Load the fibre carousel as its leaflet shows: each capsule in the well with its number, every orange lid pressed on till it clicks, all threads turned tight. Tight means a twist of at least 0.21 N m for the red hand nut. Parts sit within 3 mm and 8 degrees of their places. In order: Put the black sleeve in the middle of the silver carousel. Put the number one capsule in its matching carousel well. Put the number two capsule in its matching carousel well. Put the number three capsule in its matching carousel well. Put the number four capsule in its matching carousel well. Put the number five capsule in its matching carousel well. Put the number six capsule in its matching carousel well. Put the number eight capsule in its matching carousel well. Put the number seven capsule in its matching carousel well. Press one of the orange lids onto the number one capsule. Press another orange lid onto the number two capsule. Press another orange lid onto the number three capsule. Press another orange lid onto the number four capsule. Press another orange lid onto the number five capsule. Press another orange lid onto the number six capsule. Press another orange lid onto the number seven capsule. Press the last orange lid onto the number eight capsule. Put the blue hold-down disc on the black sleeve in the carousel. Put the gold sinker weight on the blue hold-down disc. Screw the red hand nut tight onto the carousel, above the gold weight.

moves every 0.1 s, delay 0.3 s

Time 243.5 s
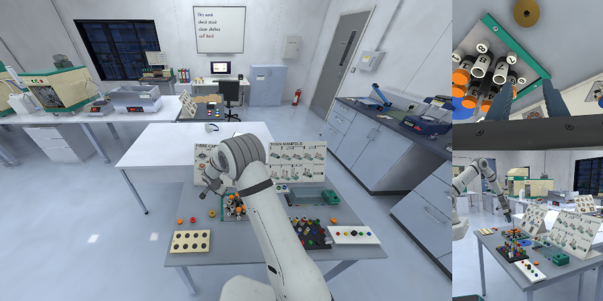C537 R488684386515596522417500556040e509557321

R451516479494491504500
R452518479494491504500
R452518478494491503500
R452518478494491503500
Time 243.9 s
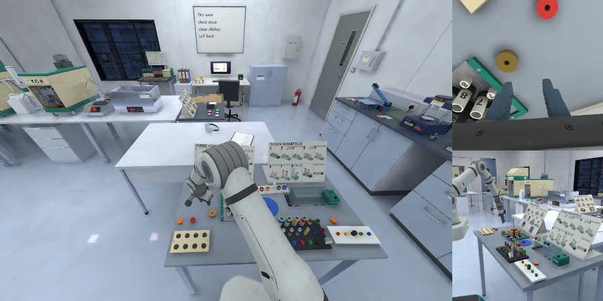C537 R468690377508599515410501544040e499561319

R453519479494491503500
R458520481494491502500
R464520483495492502500
R474518488496494502500
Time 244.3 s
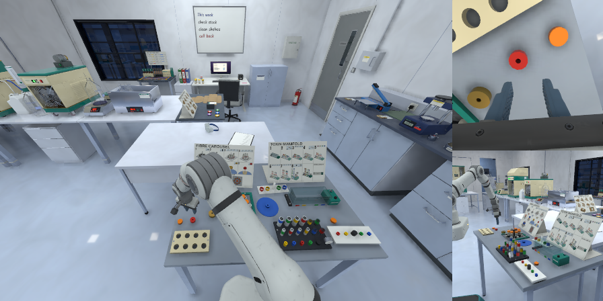C537 R448697368503600507405500533040e489569318

R484515492497496501500
R492509497
hold
hold
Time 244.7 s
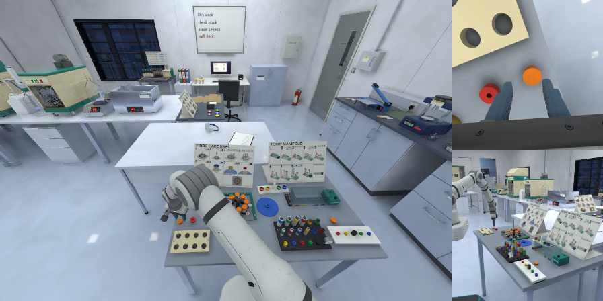C537 R435704363501600501403500524040e481579316

hold
hold
R500506500
R500512500
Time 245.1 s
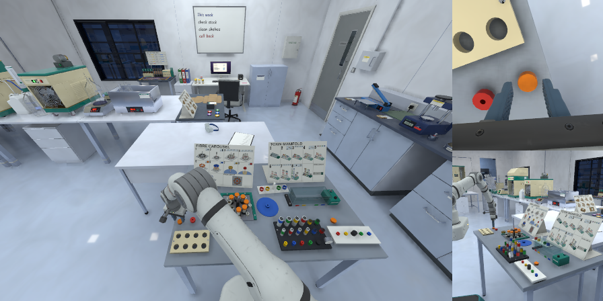C537 R433706362500600500402500522040e479582317

R500514500
R500510501
R500505500
hold
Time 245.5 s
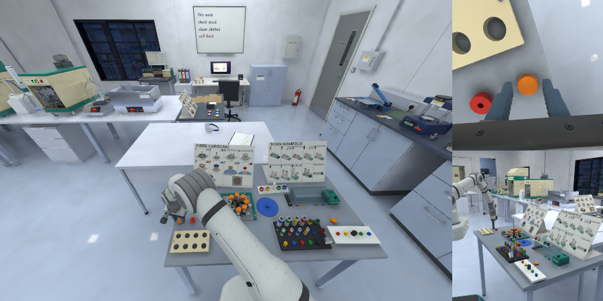C537 R433710362500600500402500522040e479584317

hold
R500500500500500500476
hold
hold
hold
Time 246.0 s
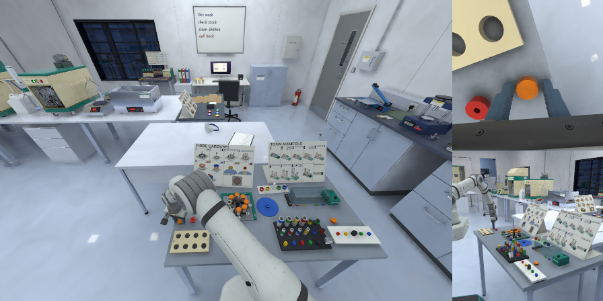C537 R433712362500600500402500522040e478586318

hold
hold
hold
hold
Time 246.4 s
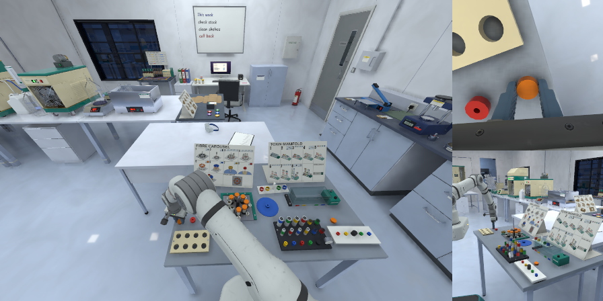C537 R433712362500600500402500522028e478586318

R502487501
R507474502499499501500
R520466506497499501500
R533469510496499501500
R543475515496500501500
R547480515496499500500
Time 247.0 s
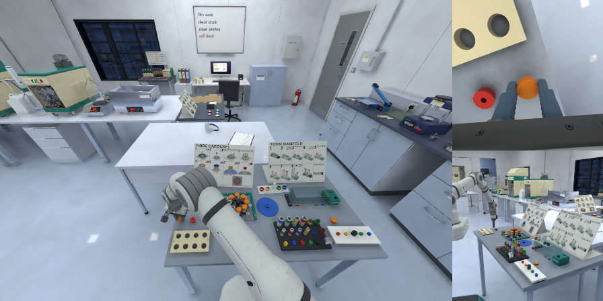C537 R434707362500600500402500521028e480582317

R549485515496499500500
R549488516496499500500
R550491517496500501500
R550492517496499501500
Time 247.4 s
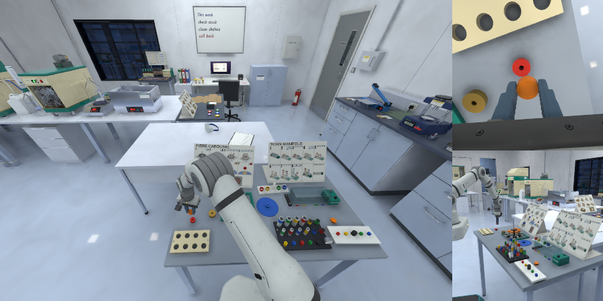C537 R452695368498600494402500520028e491571321

R550493516496499500500
R550493516496499500500
R550494516496499500500
R550496516496499501500
